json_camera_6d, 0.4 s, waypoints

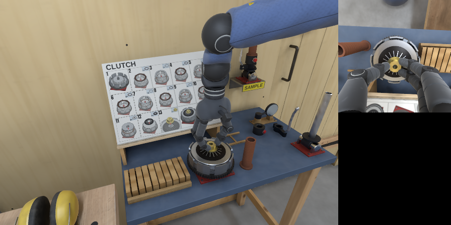R 146 102 648, 7 86 50, -96 19 -19, 21, tips 0 -24 176, 15 19 178, -15 20 178. Base. Camera 535, -6 -87 -50
{"arm": {"position": [0.146, 0.102, 0.648], "rotation": [0.259, 0.469, -0.844, -0.963, 0.188, -0.191], "gripper": 0.021, "thumb": [0.000, -0.024, 0.176], "index": [0.015, 0.019, 0.178], "middle": [-0.015, 0.020, 0.178]}, "base": [0.000, 0.000, 0.000]}

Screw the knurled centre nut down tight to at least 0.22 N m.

{"arm": {"position": [0.146, 0.090, 0.641], "rotation": [0.245, 0.473, -0.846, -0.967, 0.182, -0.179], "gripper": 0.031, "thumb": [0.000, -0.031, 0.176], "index": [0.015, 0.027, 0.177], "middle": [-0.015, 0.027, 0.178]}, "base": [0.000, 0.000, 0.000]}
